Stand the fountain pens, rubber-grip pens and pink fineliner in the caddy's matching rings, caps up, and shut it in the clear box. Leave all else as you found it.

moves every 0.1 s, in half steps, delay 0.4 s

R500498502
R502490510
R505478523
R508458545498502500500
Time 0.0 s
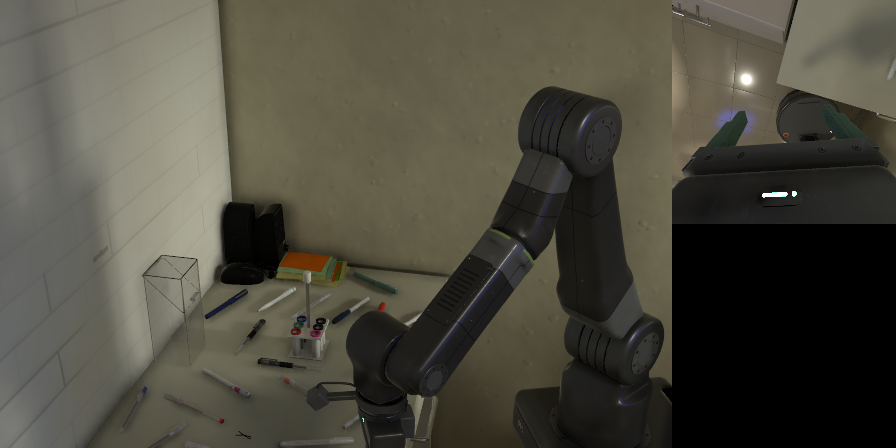C525 R512703473500600500487500599110e573580500

R508438566496504501500
R509424582496504501500
R511414592498506502500
R512410596499506504500
R513410598497504505500
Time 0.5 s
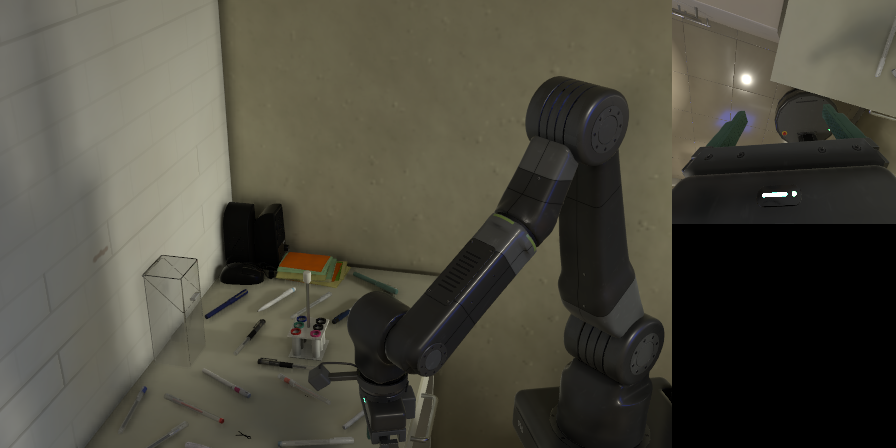C525 R513697479500600499488501599110e577578504

R513410598497504507500
R511410598500506508500
R512410596500506510500
R512410596500506510500
R513408598501508512500
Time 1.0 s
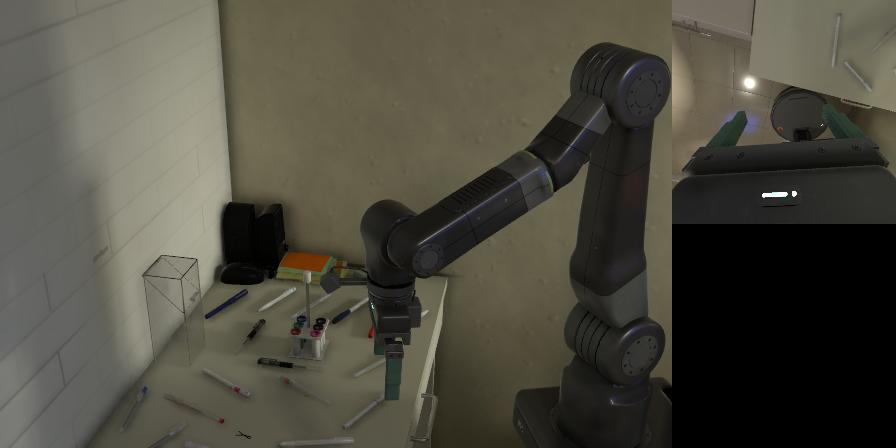C525 R516674504497600496492504600110e595571522

R511408598503508514500
R513408598503508514500
R512410596505508515500
R510416588505506515500
R510426578505506513500
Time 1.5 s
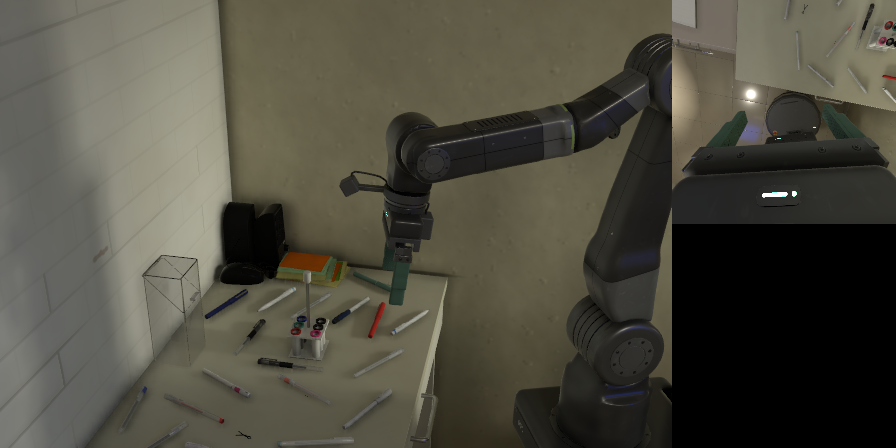C525 R519650529486599495498505600110e615570530

R507444560504506511500
R504462540504504507500
R503480522503502503500
hold
hold
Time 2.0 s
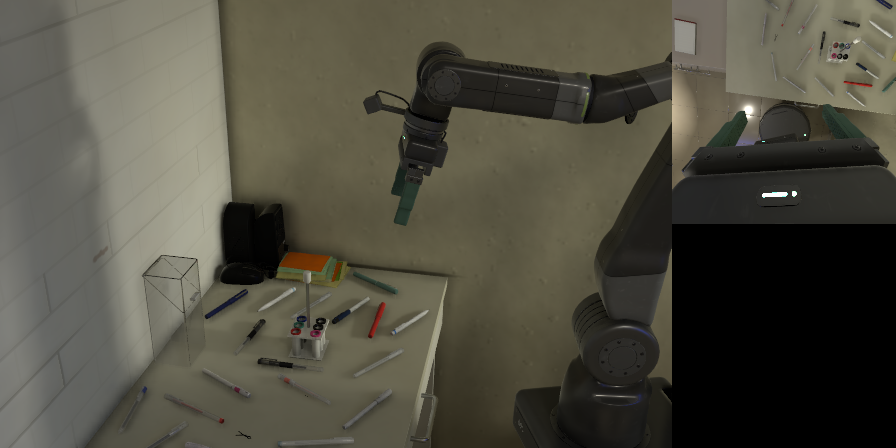C525 R523628552473596499503502600110e627572527

hold
hold
B500499500
B501492500
B502479500
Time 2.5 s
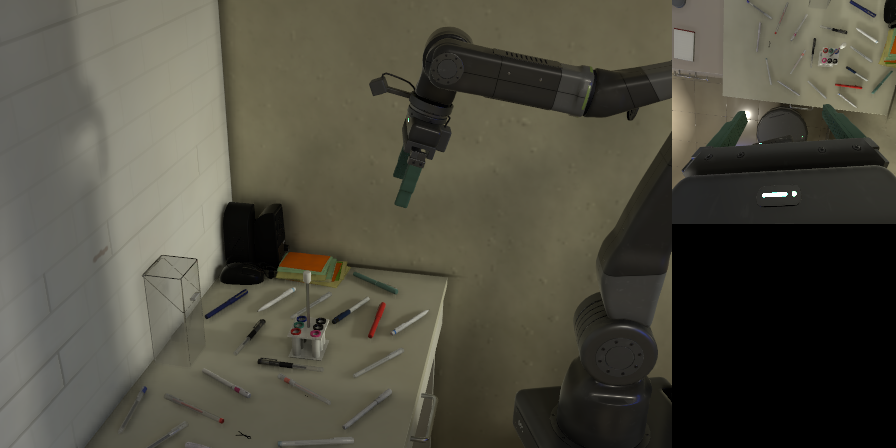C525 R523625556471596501504500600110e628572526

B503464500
R498500509 B503452500
B504444500
B505439500
B505438501
B505441501
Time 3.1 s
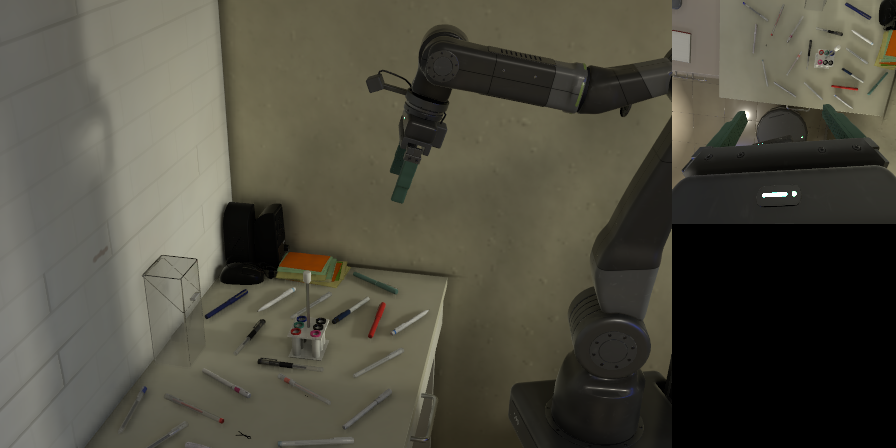C525 R522625563471596501504500600110e626572534

B504447500
B503456500
B502468500
B502482500
hold
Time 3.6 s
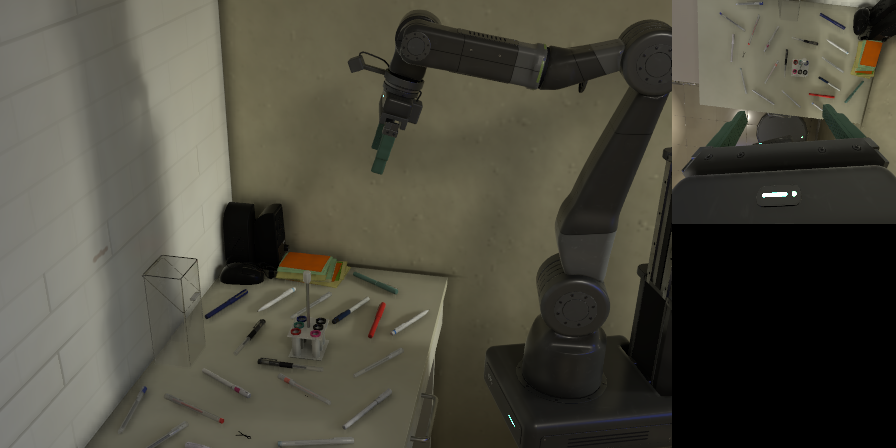C525 R515625595471596501504500600110e619572564

hold
hold
hold
hold
hold
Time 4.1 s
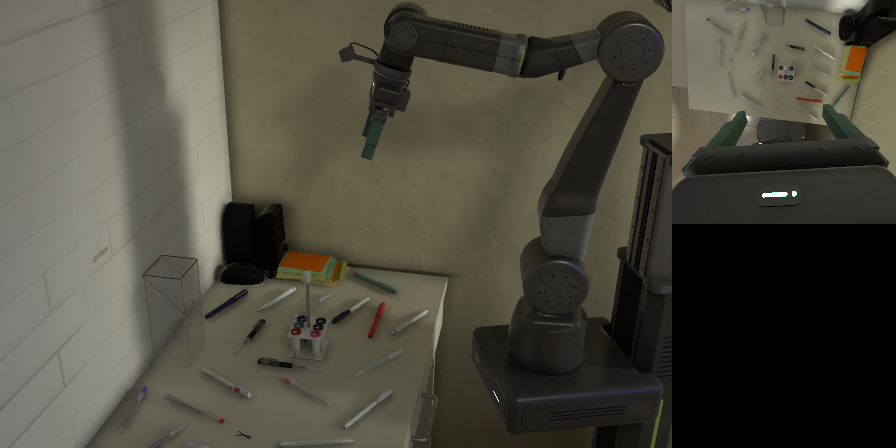C525 R511625609471596501504500600110e616572579

hold
R490522500500502498460
R478548503499504496460
R462580504499506494460
R452598504498508492500
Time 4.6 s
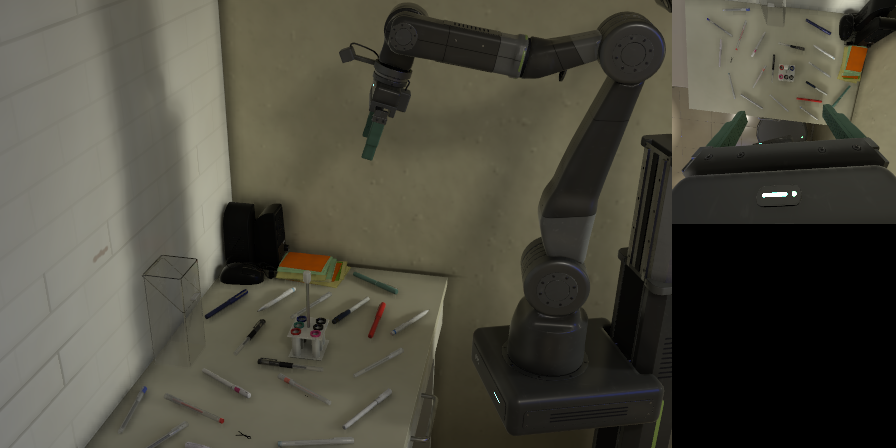C525 R512625609471596501504500600110e616572578

R446614505498510492460
R446618505501510494460
R446620505501510496500
R446618505499510496500
R450612505500510498500
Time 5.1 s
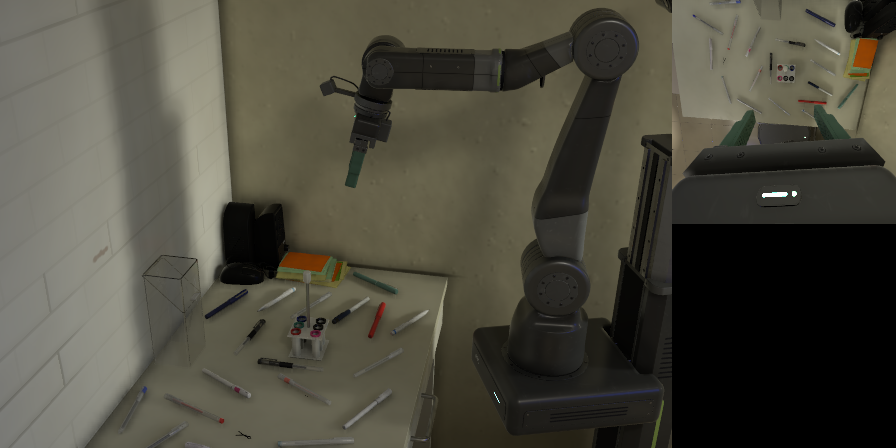C525 R503643610476597501510501600074e606570580

R456602503502508498500
R466578503502506500500
R476552503
R490524500500502502500
hold
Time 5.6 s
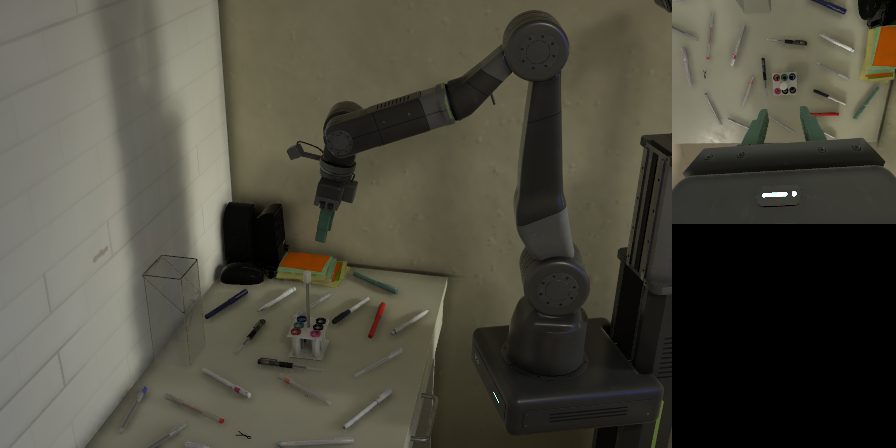C525 R489674611480598503519501598045e580572583

R502498500
hold
hold
hold
hold
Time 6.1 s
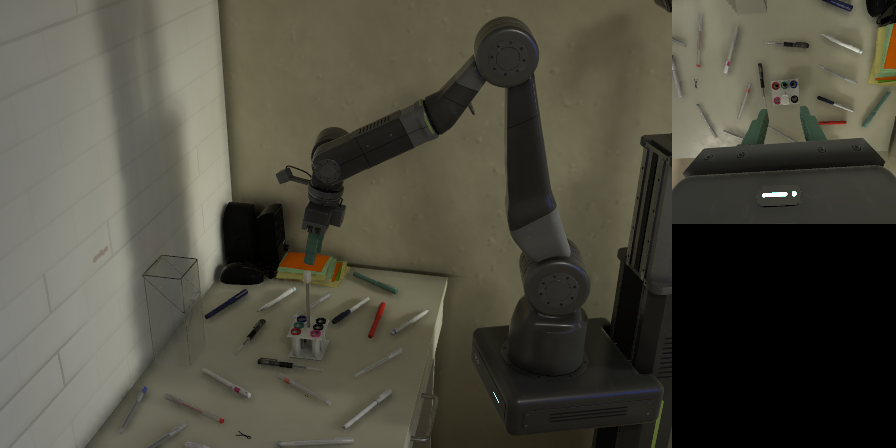C525 R484684612481598504521500598045e568574585

R502496498
hold
R502498500
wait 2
R498516502
R495534503500498500500
R491546504
R491546504
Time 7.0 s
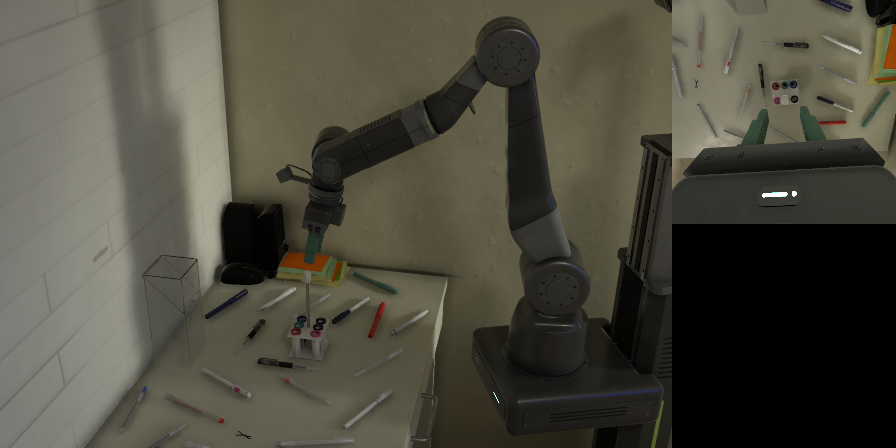C525 R484683612480598504521500598045e569574585

R493542504
R494534501
R496526499500500500500
R498520498
R500510500
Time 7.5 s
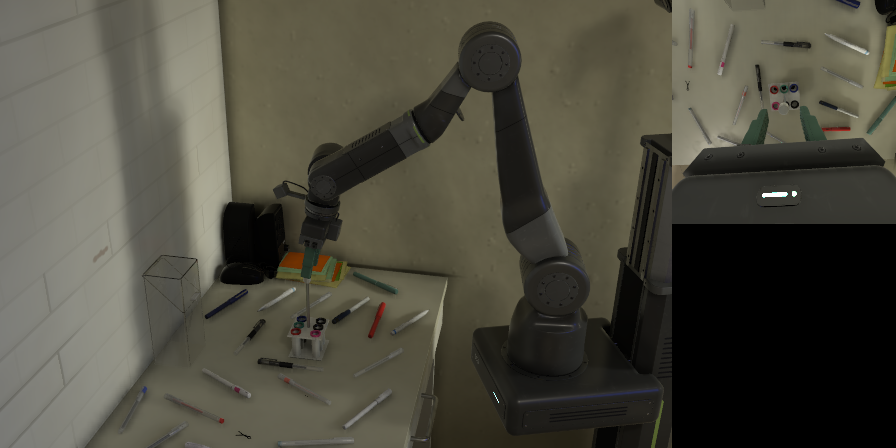C525 R482693613481598504520500598045e562577586

hold
hold
R502498500500500500460
R502498500500500500460
R502498500500500500460
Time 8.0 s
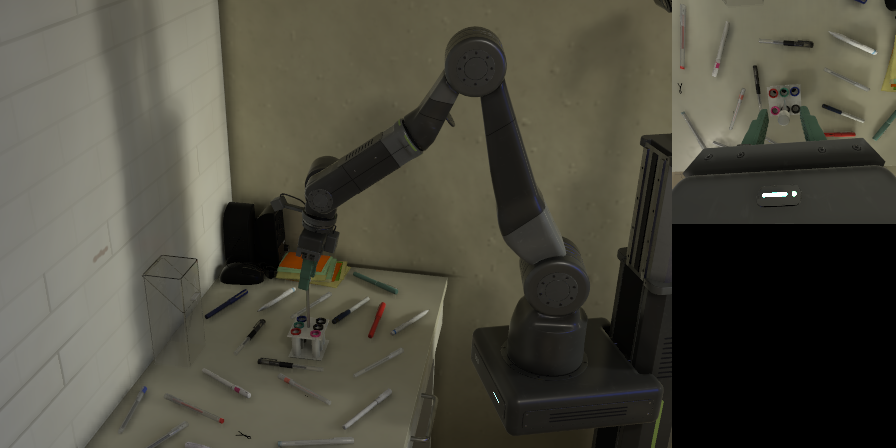C525 R481699613481598504520500598045e556579586

hold
R502500500500500500473
hold
hold
hold
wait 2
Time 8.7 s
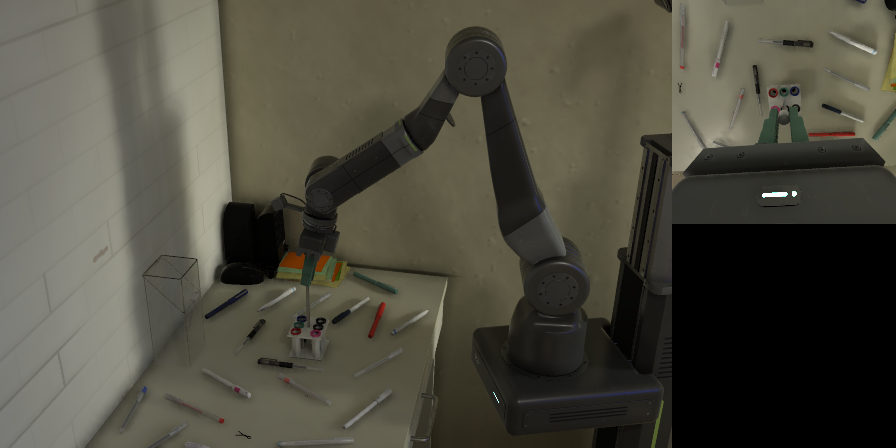C525 R481699613481598504520500598015e556579586

hold
R502480500
R502460500500502500500
R501450504500518500500
R500456510500534500500
R499472515500546500500
R499486516500552500500
R499494516500556502500
R501496516500556502500
R501498516500554500500
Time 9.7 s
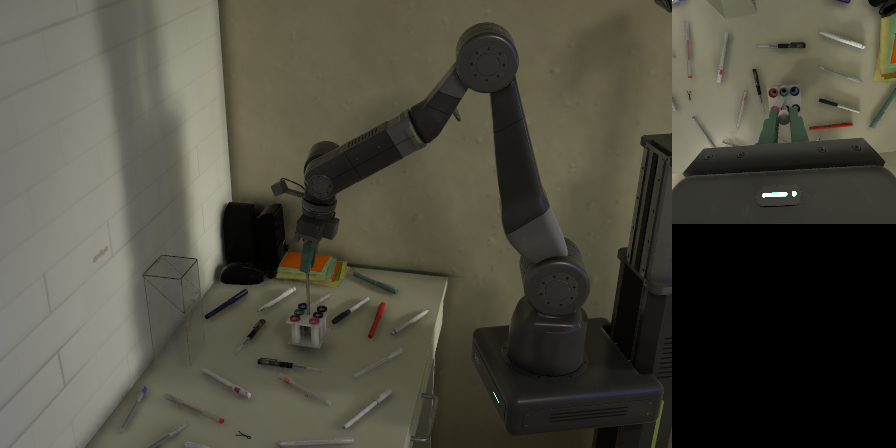C525 R481690614482598506532500595015e561577586

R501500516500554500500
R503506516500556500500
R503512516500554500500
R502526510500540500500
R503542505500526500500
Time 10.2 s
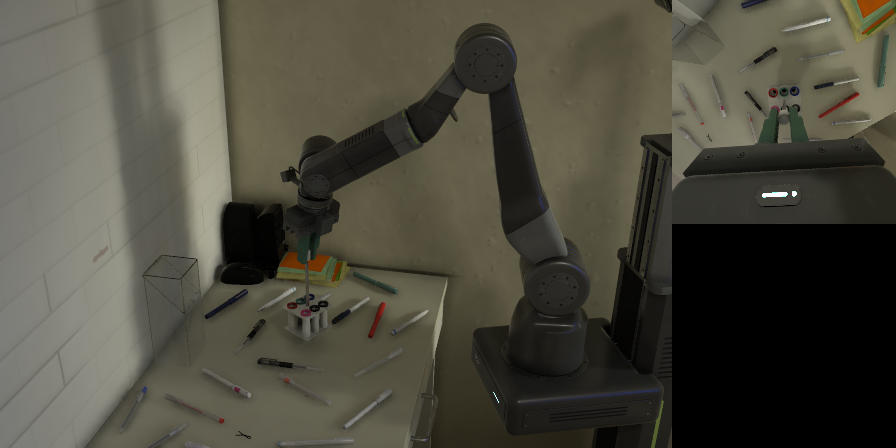C525 R481689619487598514574500568015e560577586

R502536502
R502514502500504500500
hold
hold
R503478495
